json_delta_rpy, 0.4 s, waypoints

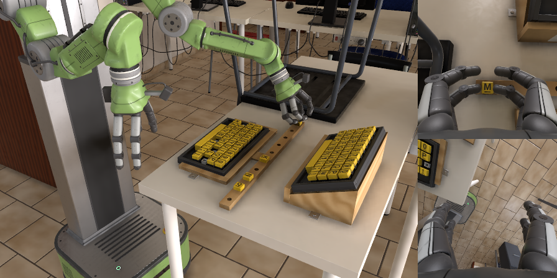R 479 -197 210, 1 2 -100, 57 -82 -1, 126, tips 18 -74 147, 18 74 147, -18 74 147, -18 -74 147. L 556 415 35, 57 8 -82, 15 -99 0, 21, tips 18 18 131, 18 -18 131, -18 -19 131, -18 18 131. Base. Camera 1092 -634 653, -58 63 -51, 75 66 -4

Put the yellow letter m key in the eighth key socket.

{"right": {"position": {"x": -0.2, "y": -0.1, "z": 0.0}}, "left": {"position": {"x": -1.1, "y": -0.5, "z": -1.4}, "grip": 0.07, "thumb": {"thumb_x": 0.0, "thumb_y": -4.6, "thumb_z": 0.0}, "index": {"index_x": 0.0, "index_y": 7.9, "index_z": 0.0}, "middle": {"middle_x": 0.0, "middle_y": 2.6, "middle_z": 0.0}, "ring": {"ring_x": 0.0, "ring_y": -3.5, "ring_z": 0.1}}}
